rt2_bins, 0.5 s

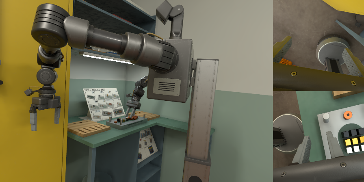R 387 -286 99, 15 48 -86, 96 -29 0, 35. L 519 362 170, 0 0 -100, 0 -100 0, 110. Base. Camera -79 934 409, 32 -94 -9, -94 -33 8

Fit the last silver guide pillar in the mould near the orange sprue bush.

0 76 76 134 128 128 128 140 128 128 128 128 128 128 0 128 128 128
